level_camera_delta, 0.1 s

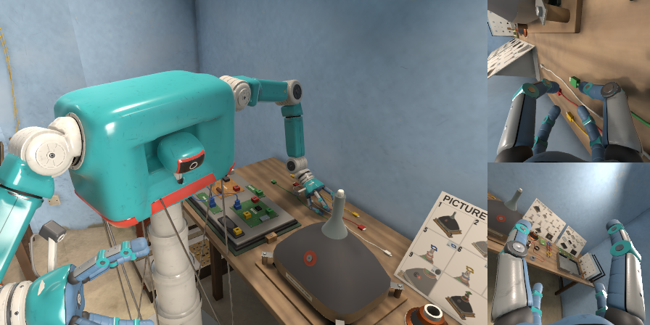R -133 346 304, 96 7 27, 27 -1 -96, 126, tips 0 -73 123, 72 0 123, 0 72 123, -72 0 123. L 322 757 1049, 50 55 -66, -80 59 -12, 41, tips 0 28 123, 27 0 123, 0 -27 123, -27 0 123. Base. Camera 801, 0 47 88, 100 0 0

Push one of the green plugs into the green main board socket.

R500500500 L513509484501506501500t500500500i500500500m500500500r500500500 B500500500
